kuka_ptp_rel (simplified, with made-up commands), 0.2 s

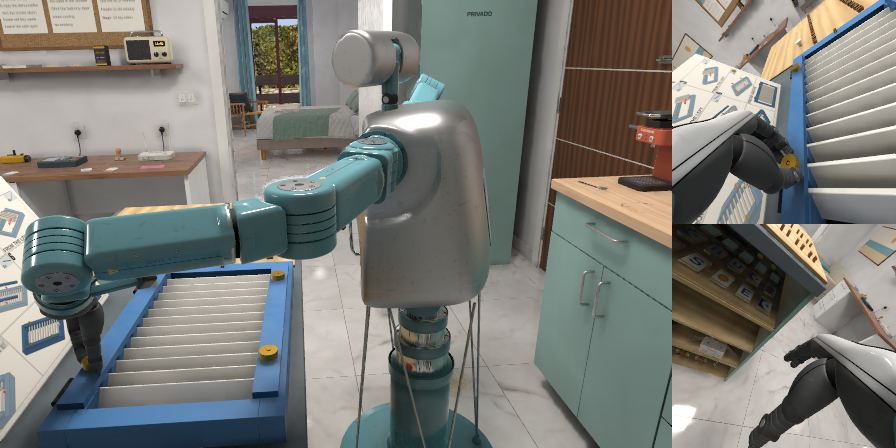R joints 27 111 -78 143 -10 -32 103, 261 -395 795, -8 0 -100, 100 0 -8, 96, tips 15 -12 123, 21 106 124, 4 106 125. L joints 104 90 -93 56 126 -80 -77, 397 645 949, 0 0 -100, -77 63 0, 19, tips 17 -30 124, 22 -64 125, 4 -64 124. Torso joints 246. Base. Camera -102 1096 1340, 27 -90 -33, -96 -28 -2

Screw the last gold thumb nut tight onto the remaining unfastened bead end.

R: PTP_REL {A1 0.02, A2 0.01, A3 -0.05, A4 0.00, A5 -0.07, A6 0.01, A7 0.04}
L: PTP_REL {A1 -0.37, A2 -1.87, A3 0.16, A4 -3.46, A5 0.73, A6 -2.93, A7 -4.01}
L: GRIP(21.0)
L: SET_thumb({thumb_x 0.0, thumb_y 3.8, thumb_z 0.8})
L: SET_index({index_x 0.1, index_y -1.6, index_z 0.5})
L: SET_middle({middle_x -0.1, middle_y -1.6, middle_z 0.5})
